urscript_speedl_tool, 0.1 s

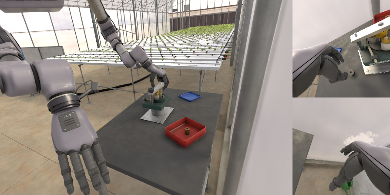R -148 279 268, 0 100 0, 56 0 -83, 96, tips 15 -12 123, 26 105 124, 5 106 125, -16 106 122, -40 102 103. L 48 321 835, 0 100 0, -99 0 15, 35, tips 15 -22 124, 23 -71 125, 5 -72 125, -11 -40 66, -27 -37 60. Camera 412, -3 41 91, 100 8 0

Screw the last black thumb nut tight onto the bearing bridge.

speedl(in_tool([0.000, 0.000, 0.000, 0.00, 0.00, 0.00]), a=5) # right
rq_move(0) # right
set_thumb([0.000, 0.000, 0.000]) # right
set_index([0.000, 0.000, 0.000]) # right
set_middle([0.000, 0.000, 0.000]) # right
set_ring([0.000, 0.000, 0.000]) # right
set_little([0.000, 0.000, 0.000]) # right
speedl(in_tool([0.002, 0.002, 0.099, 0.00, 0.00, 0.00]), a=5) # left
rq_move(163) # left
set_thumb([0.000, 0.000, 0.000]) # left
set_index([0.000, 0.000, 0.000]) # left
set_middle([0.000, 0.000, 0.000]) # left
set_ring([0.000, 0.000, 0.000]) # left
set_little([0.000, 0.000, 0.000]) # left
